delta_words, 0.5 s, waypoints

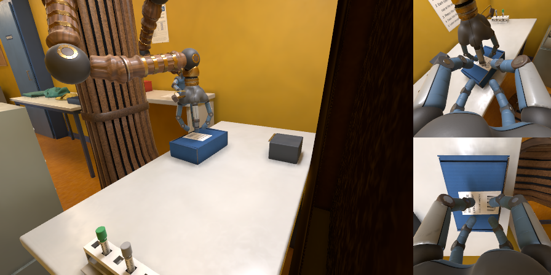R -61 286 875, 2 100 -2, -16 2 99, 52, tips 0 -36 179, 36 0 179, 0 36 179, -36 0 179. L -97 179 1044, 18 41 -90, -83 -43 -36, 58, tips 0 40 179, 40 0 179, 0 -38 179, -39 0 179. Base. Camera 401, -1 36 93, 100 4 0

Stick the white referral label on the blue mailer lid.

R left 4 down 29 away 3 tipaway 0t500500500i501500500m500500500r500500500 L right 1 up 1 tipaway 0 open 1i499500500m500499500r500500500 B500500500
